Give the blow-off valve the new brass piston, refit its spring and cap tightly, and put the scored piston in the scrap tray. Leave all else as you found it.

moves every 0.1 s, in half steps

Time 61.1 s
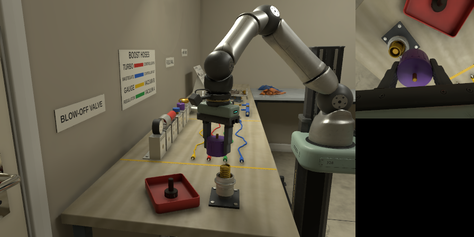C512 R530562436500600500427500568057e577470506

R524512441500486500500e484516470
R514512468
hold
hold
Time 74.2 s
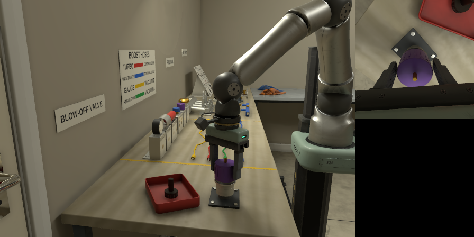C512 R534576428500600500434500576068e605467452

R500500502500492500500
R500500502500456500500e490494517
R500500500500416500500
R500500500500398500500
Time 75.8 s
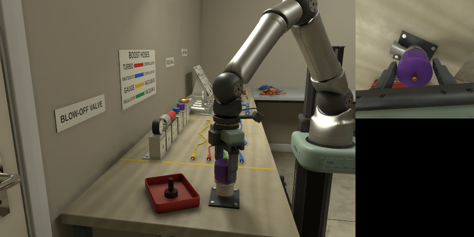C512 R534576428500600500538500408068e592464472

R500502502500396500500
R500500500500396500500
R500500500500396500500
R500500500500396500500
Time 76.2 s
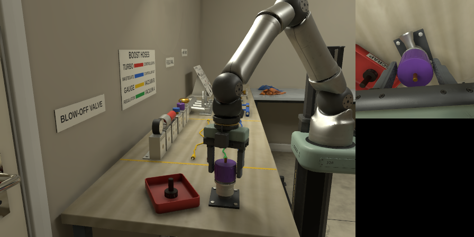C512 R533577429500600500593500463068e588465478

R500500500500396500500
R500500500500396500500e478510529
R500500500500396500500
R500500500500396500500
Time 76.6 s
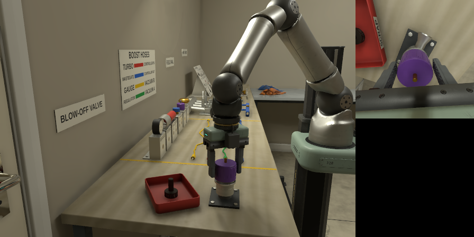C512 R533576429500600500592500540068e584467484

R502500498500396500500
R500500500500396500500
R500502500500396500500
R500502500500396500500e476516531
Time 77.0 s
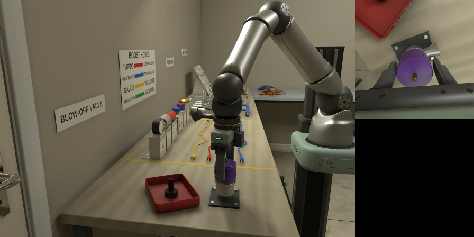C512 R534577428500600500536500593068e580469489

R500500500500396500500
R500500500500396500500
R500500500500400500500
R500502500500418500500
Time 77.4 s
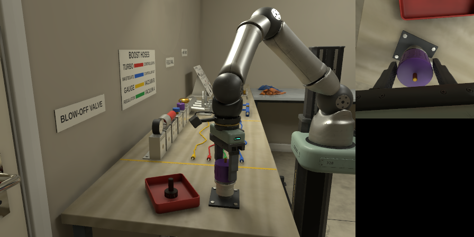C512 R533577428500600500461500592068e575473495

R500502500500440500500
R500500500500468500500
hold
hold
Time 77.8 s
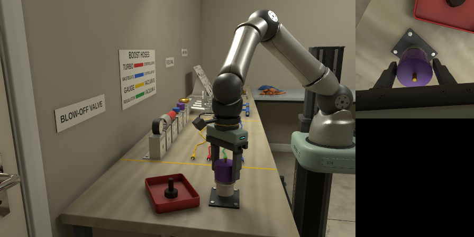C512 R534577429500600500443500582068e573474497

R500500500498500500478
hold
hold
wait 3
R500500500500546500500
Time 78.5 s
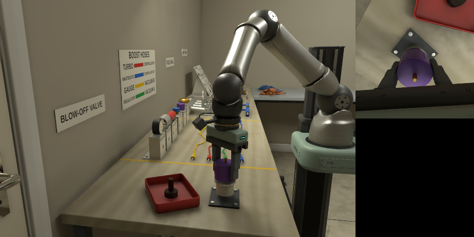C512 R534577428500600500443500582057e573474497

R500500500500592500500e517486480
R500500500500608500500
R500500500500608500500
R500500500500608500500
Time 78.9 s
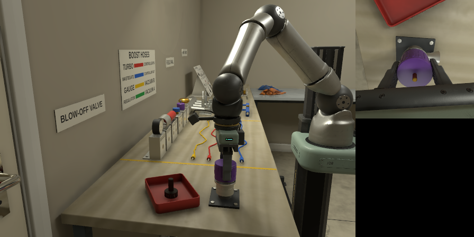C512 R534577428500600500515500599057e578471492

R500500500500608500500
R500500500500608500500
R500500500500608500500
R500500500500608500500
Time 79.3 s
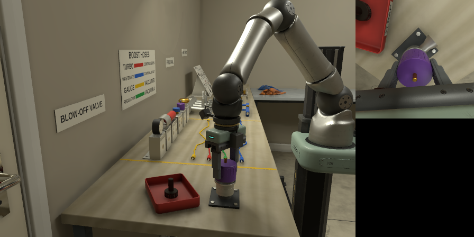C512 R534577428500600500583500556057e583468485

R500500500500608500500
R500500500500608500500e517492478
R500500500500608500500
R500500500500608500500
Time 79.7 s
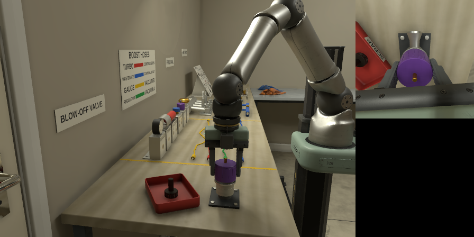C512 R534577428500600500597500478057e587466480

R500500500500608500500
R500500500500608500500
R500500500500608500500
R500500500500608500500
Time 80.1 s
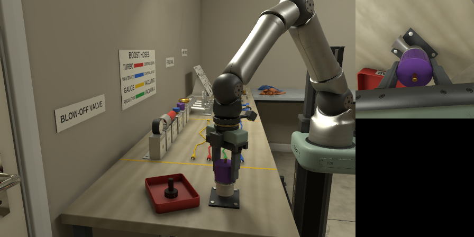C512 R534577428500600500550500413057e591465473

R500500500500608500500
R500500500500608500500e513498479
R500500500500608500500
R500500500500610500500
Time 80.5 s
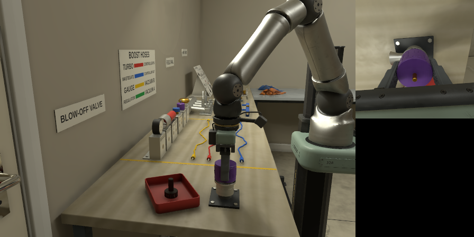C512 R534577428500600500470500405057e595464468

R500500500500608500500
R500500500500608500500
R500500500500608500500
R500500500500608500500
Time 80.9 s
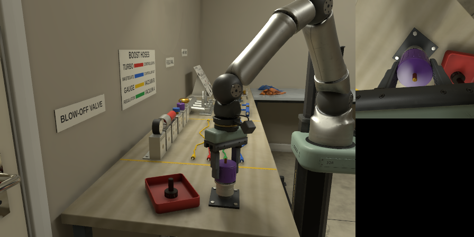C512 R534577428500600500410500457057e599465462

R500500500500608500500
R500500500500608500500e515506478
R500500500500604500500
R500500500500590500500
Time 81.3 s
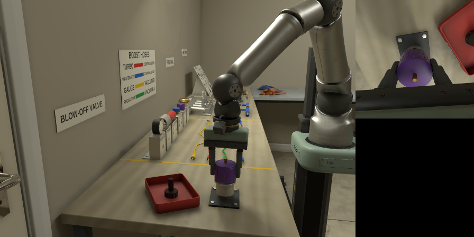C512 R534577428500600500407500536057e602466456

R500500500500574500500
R500500500500556500500
R500500500500542500500
R500500500500526500500
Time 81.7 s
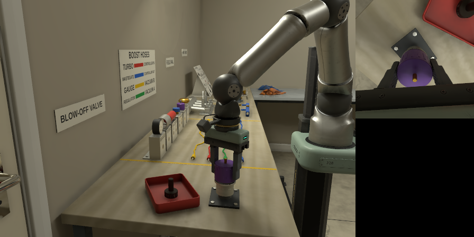C512 R533577428500600500429500571058e604468453

hold
hold
R500500500500504500520
hold
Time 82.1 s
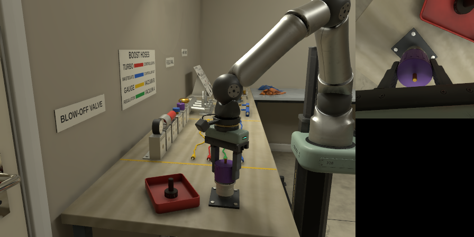C512 R534577428500600500432500573066e605468452

hold
hold
R500496500500502500532
R500476502500498500500
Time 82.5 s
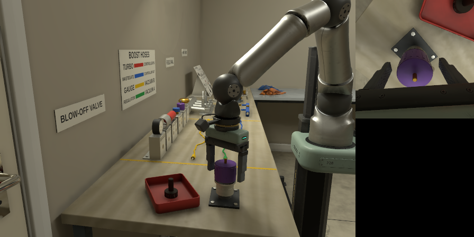C512 R534577428500600500433500575107e605468452

R500450502500494500500
R500428500500492500500
R500414498500492500500
R500408500500490500500
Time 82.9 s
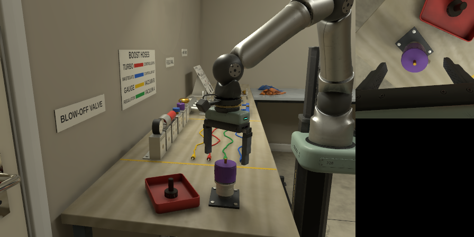C512 R533562428500600500430500571110e609462457

R500410500500490500500
R500424500500492500500
R500444500500494500500
R500470500
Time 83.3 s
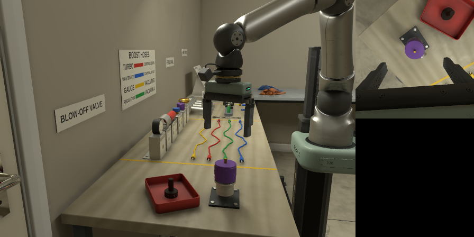C512 R534546428499600499425500566110e613458462

hold
hold
hold
hold
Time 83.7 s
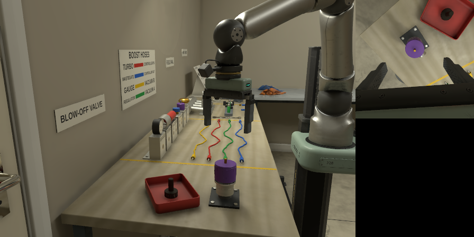C512 R534544428500600500425500566110e613458462

hold
hold
hold
hold
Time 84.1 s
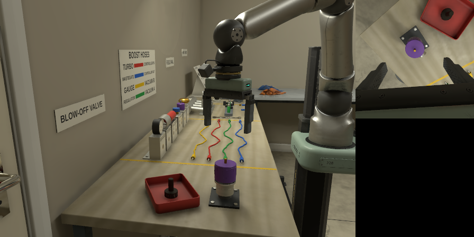C512 R534545428500600500425500566110e613458462

done
